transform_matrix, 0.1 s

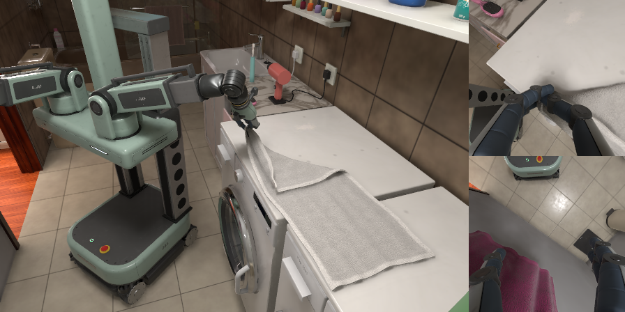R 664 85 927, 0 0 -100, 0 100 0, 126, tips 0 -75 146, 12 74 147, -12 74 147. L -144 631 959, -54 -6 -84, 8 99 -12, 0, tips 0 -4 142, 12 3 144, -12 -16 146. Camera 695 1103 1497, -69 -44 -57, -54 84 1
right matrix: -1.000 0.001 0.000 0.664 0.001 1.000 -0.001 0.085 0.000 -0.001 -1.000 0.927; gripper: 0.126; thumb: 0.000 -0.075 0.146; index: 0.012 0.074 0.147; middle: -0.012 0.074 0.147
left matrix: -0.838 0.081 -0.539 -0.144 0.133 0.989 -0.059 0.631 0.528 -0.121 -0.840 0.959; gripper: 0.000; thumb: 0.000 -0.004 0.142; index: 0.012 0.003 0.144; middle: -0.012 -0.016 0.146

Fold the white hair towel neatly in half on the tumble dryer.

right matrix: -1.000 0.000 0.000 0.664 0.000 1.000 -0.001 0.085 0.000 -0.001 -1.000 0.927
left matrix: -0.867 -0.040 -0.497 -0.154 0.026 0.992 -0.127 0.616 0.498 -0.123 -0.859 0.918; thumb: 0.000 -0.027 0.124; index: 0.012 0.021 0.132; middle: -0.012 0.010 0.135
